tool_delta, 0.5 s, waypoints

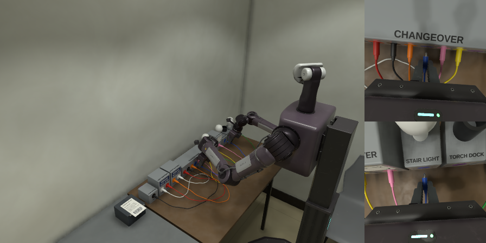R 340 1083 1729, -26 94 22, 64 0 77, 10. L 111 1084 1451, -26 94 21, 63 0 77, 10. Base. Camera 1132, 0 47 88, 100 1 0

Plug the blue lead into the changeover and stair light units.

R523500506500500500490 L523501506500500500490 B501500500
